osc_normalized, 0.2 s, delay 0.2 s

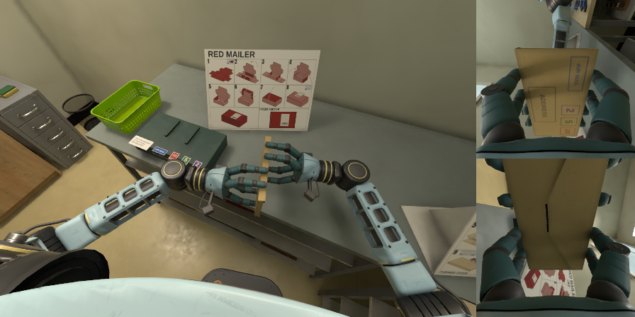R 427 -13 961, 0 100 1, 1 -1 100, 96, tips 19 -56 132, 19 55 132, -19 56 132, -19 -57 132. L 347 0 961, 0 -100 0, 0 0 -100, 97, tips 18 57 132, 19 -56 132, -19 -57 132, -19 57 132. Base. Head 10 54. Camera 124 13 1395, 57 10 -81, 18 -98 0

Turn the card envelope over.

[0.000, 0.000, 0.000, 0.000, 0.000, 0.000, -0.81, 0.000, -0.034, -0.006, 0.000, 0.041, -0.006, 0.000, 0.034, -0.007, 0.000, -0.040, -0.006, 0.000, 0.000, 0.000, 0.000, 0.000, 0.000, -0.44, 0.000, 0.000, 0.000, 0.000, 0.000, 0.000, 0.000, 0.000, 0.000, 0.000, 0.000, 0.000, 0.000, 0.000, 0.000, 0.000, 0.000]
